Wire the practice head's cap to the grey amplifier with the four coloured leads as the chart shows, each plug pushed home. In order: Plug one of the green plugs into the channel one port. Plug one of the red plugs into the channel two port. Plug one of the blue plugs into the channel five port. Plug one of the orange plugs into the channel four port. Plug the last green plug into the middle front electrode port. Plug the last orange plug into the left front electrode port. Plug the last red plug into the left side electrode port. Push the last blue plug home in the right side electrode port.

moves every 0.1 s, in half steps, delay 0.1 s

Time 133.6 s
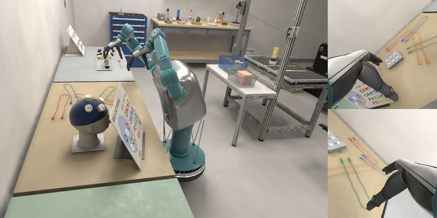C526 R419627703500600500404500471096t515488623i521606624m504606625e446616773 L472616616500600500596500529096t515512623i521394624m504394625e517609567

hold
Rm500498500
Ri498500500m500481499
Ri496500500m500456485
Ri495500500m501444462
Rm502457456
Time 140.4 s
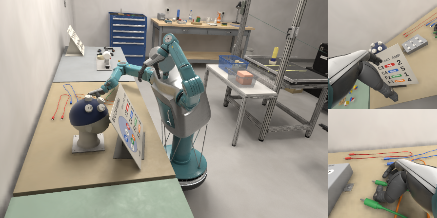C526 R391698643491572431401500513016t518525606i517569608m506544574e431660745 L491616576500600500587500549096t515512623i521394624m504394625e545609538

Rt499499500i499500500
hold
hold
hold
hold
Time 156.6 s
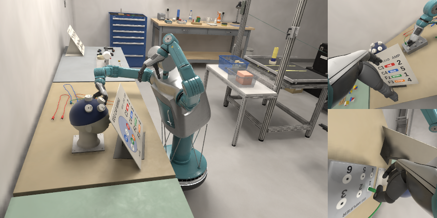C526 R411673594455570445581506441017t517525606i517569608m506544571e417653701 L490616576500600500587500549096t515512623i521394624m504394625e545609537

hold
hold
R502494501
R501488503499502497500
R499486506498508492500
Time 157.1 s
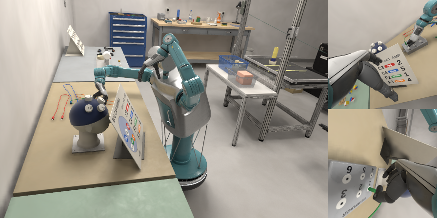C526 R411672595455570445581506441017t518524606i517569608m506544574e417653702 L491616576500600500587500549096t515512623i521394624m504394625e545609538

R496490507495514485500
R492492509492520482500
R490494510491522479500
R488494509490522478500
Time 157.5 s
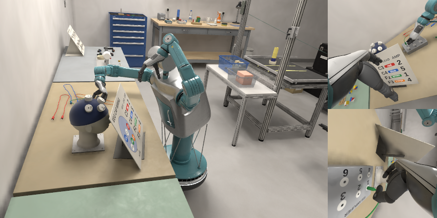C526 R410670596457573447573494432017t518524606i517569608m506544574e417653705 L491616576500600500587500549096t515512623i521394624m504394625e545609538

R485496510490522478500
R486496513490522478500
R483498513490524478500e502500529
R483498513490524478500
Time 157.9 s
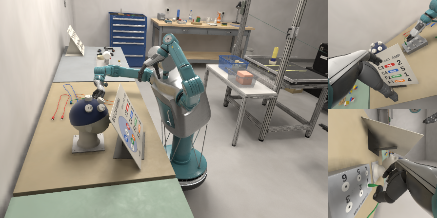C526 R407669599460576448559477422017t518524606i517569608m506544574e418654711 L491616576500600500587500549096t515512623i521394624m504394625e545609538

R482498515490524478500
R479498516490524478500
R479500516490524478500
R478500518490524478500
